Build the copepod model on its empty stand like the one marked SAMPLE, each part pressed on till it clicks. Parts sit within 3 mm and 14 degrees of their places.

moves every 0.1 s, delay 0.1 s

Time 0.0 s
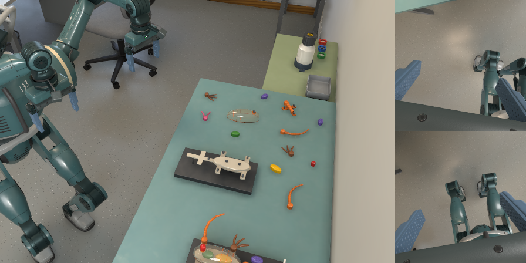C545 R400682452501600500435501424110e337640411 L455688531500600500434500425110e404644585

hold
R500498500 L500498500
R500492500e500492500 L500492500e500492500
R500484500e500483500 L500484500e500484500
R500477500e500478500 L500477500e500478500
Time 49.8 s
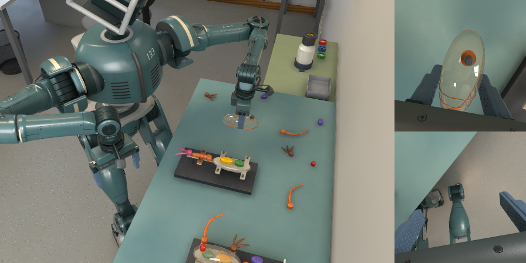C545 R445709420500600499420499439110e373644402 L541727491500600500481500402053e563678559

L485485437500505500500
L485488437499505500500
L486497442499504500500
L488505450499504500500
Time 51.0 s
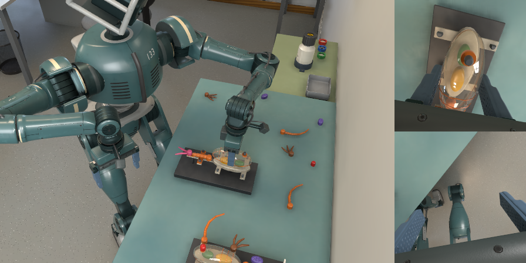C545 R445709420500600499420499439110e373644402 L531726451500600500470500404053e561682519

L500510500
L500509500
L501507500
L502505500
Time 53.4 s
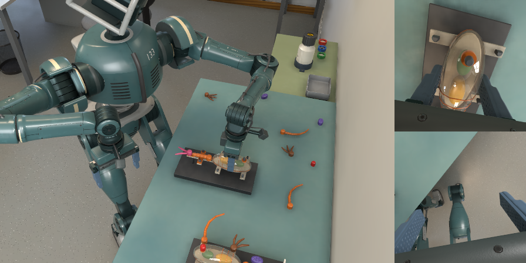C545 R445709420500600499420499439110e373644402 L531733451499600499470499404053e561685521

L500500500500500500510
L500500500500500500509
hold
L500500500
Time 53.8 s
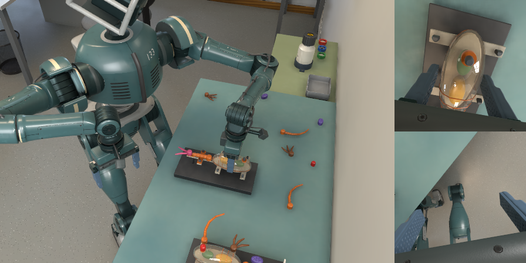C545 R445709420500600499420499439110e373644402 L531733451499600499470499404062e561685521

L500497500501500500500
L499490501502500500500
L500480501
L502470501
L512466502500499500470
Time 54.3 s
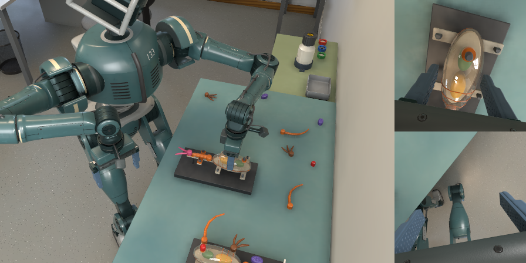C545 R445709420500600500420499439110e373644402 L531727451500600501470500404062e561681519

L533471506
L551482509501498501500
L561496510
L562507510500497500500
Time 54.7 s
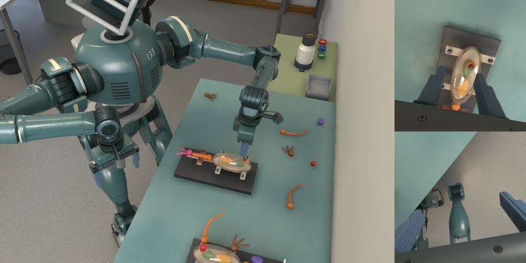C545 R445709420500600499420499439110e373644402 L547717454499600501473501404033e563677526

L560516510
L559521510500497499500e502500512
L558524509
L557525508500498499500
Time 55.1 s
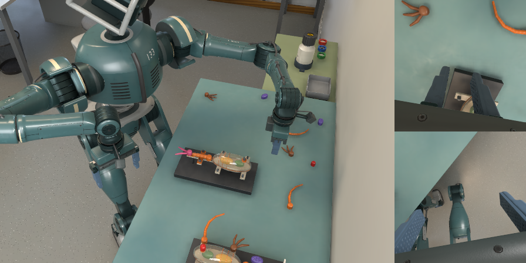C545 R445709420500600499420499439110e373645402 L572724457499600502476501403032e564678531

L556528509500498499500
L552528508500498499500
L547527507500498499500
L537524505500498499500
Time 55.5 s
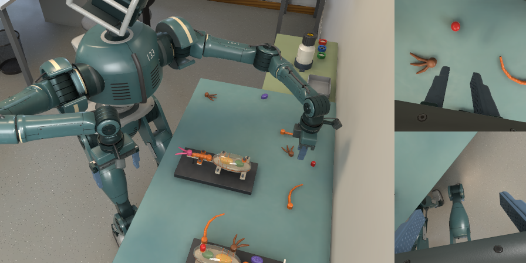C545 R445709420500600499420499439110e373645402 L595735461499600502479502402032e563681527

L526521503
L515516502
L506508500
hold
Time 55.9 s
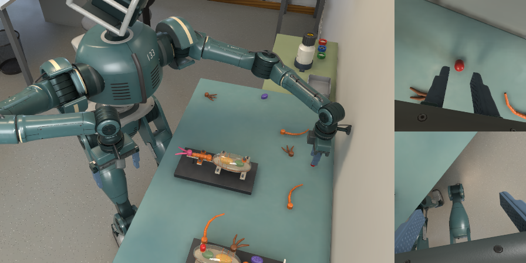C545 R445709420500600499420499439110e373645402 L605743463499600502481502402032e562683523

hold
hold
hold
L500509501498500499500
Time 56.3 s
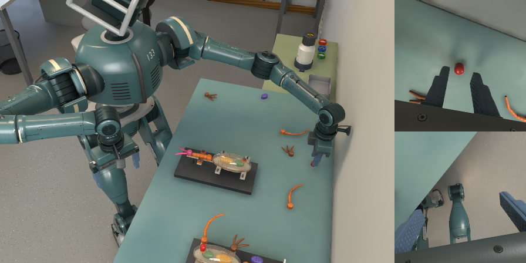C545 R445709420500600499420499439110e373645402 L605743462499600502480502402032e562683523

L500516501498499499492
L500516501
L500509500499500500500
L500504500
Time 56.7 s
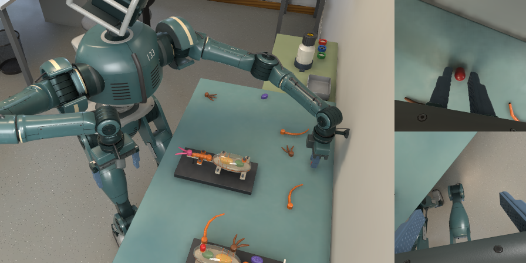C545 R445709420500600500420499439110e373645402 L605748463500600500481500402024e562686524

hold
hold
L500500500500500500483
hold
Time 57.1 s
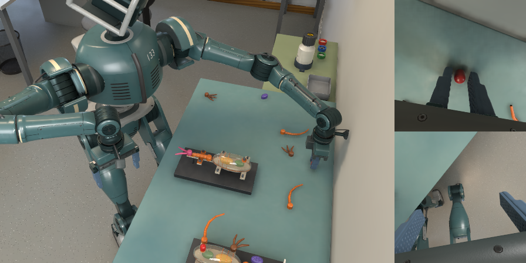C545 R445709420500600499420499439110e373645402 L605749463500600500481500402021e562686524

hold
hold
hold
hold
L499493500
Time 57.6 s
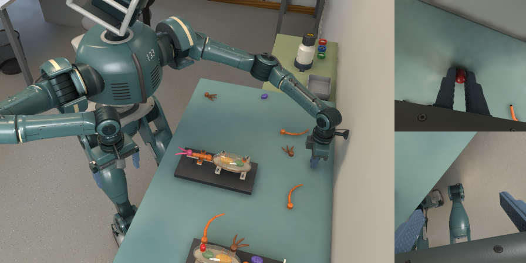C545 R445709420500600499420499439110e373645402 L605749463500600500481500402015e562686524

L496484499
L486476497500501500500e504488509
L475472494
L462470491501502501500
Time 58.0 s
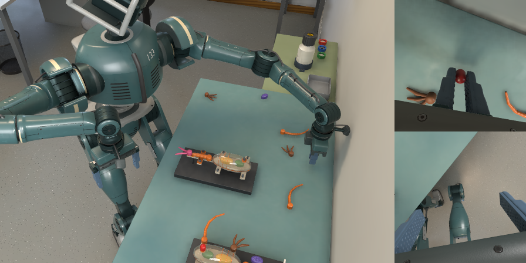C545 R445709420500600499420499439110e373644402 L600739461501600499480500402015e563682528

L454471489501502501500
L450471488500502500500
L447472488500503501500
L447475488500503501500
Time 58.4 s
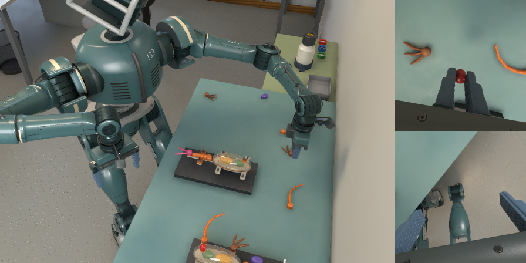C545 R445709420500600500420499439110e373644402 L579727457501600500477500403015e564680531

L446477487500503501500e500492492
L444479486501502501500
L444482486501502501500
L446490487500503500500
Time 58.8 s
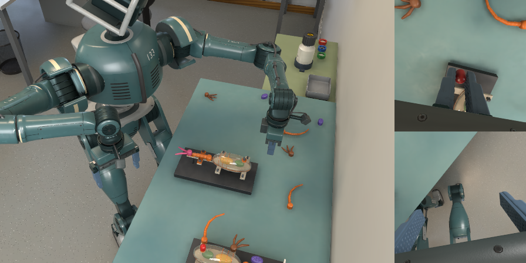C545 R445709420500600500420499439110e373644402 L553718451500600500473500404015e563677525

L454498489500503500500
L466506492
L479511495
L491509498
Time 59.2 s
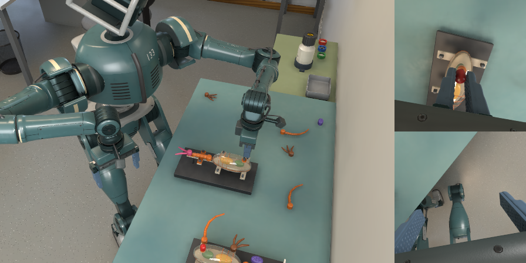C545 R445709420500600499420499439110e373644402 L540720448500600500471500404015e562679519

hold
L500500500
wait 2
L501501500
L501503500
L502505500
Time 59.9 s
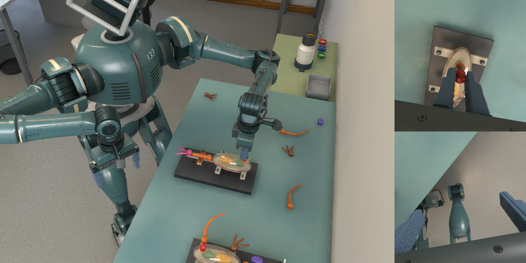C545 R445709420500600499420499439110e373644402 L540721448500600500471500404015e561680519

L502505499
L501504499
L500505500
L499509501
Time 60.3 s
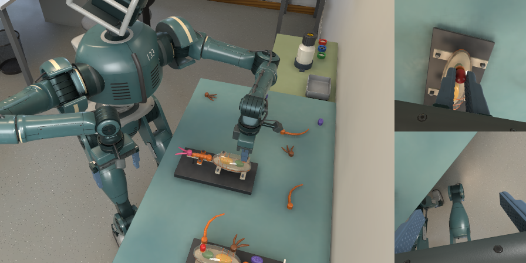C545 R445709420500600499420499439110e373644402 L540722448500600500471500404015e561680519

L499514501
L499514502
L499518502
L499519503
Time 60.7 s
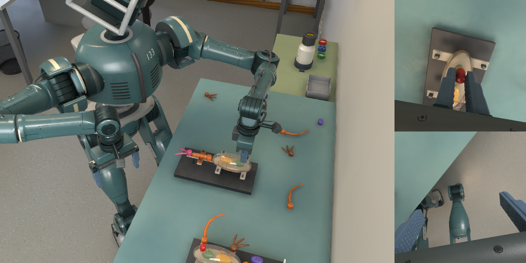C545 R445709420500600499420499439110e373644402 L540724448501600498471499404015e561681520

hold
hold
L499512502503501502500
L499505501504501502500
L499501501e499496495
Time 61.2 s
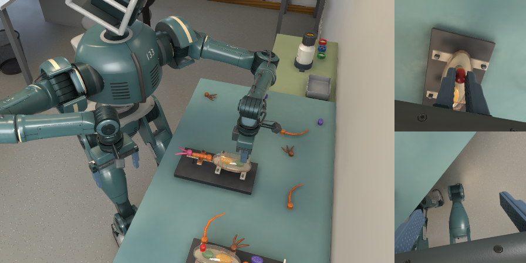C545 R445709420500600499420499439110e373645402 L540724448500600499470499404015e561681520

L500498501
L500497501
hold
hold
L500500500500500500500
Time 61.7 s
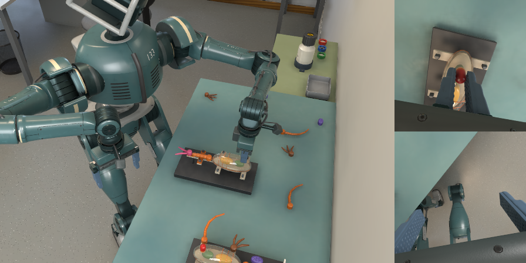C545 R445709420500600500420499439110e373644402 L540724448499600501470501405015e561680519

hold
hold
hold
L500500500500500500510
L500500500500500500509
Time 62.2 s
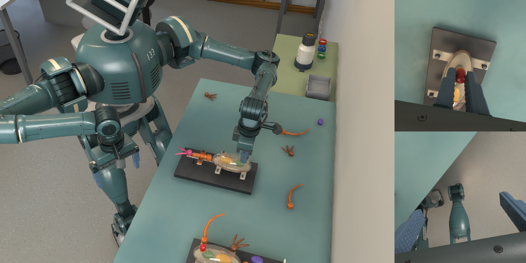C545 R445709420500600499420499439110e373644402 L540724448499600501471500404015e561681520

hold
hold
L500497501
L500490501501500500500
